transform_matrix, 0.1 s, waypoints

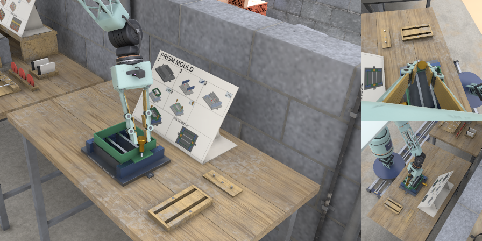R 675 -410 134, -20 -43 -88, -91 42 0, 30. Base. Camera -119 -1275 912, 64 56 -52, 68 -73 5
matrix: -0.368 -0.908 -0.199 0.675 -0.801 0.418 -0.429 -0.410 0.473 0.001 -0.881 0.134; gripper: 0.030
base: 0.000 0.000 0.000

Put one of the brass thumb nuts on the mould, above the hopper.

matrix: -0.367 -0.909 -0.199 0.675 -0.800 0.417 -0.431 -0.410 0.474 0.001 -0.880 0.126; gripper: 0.000
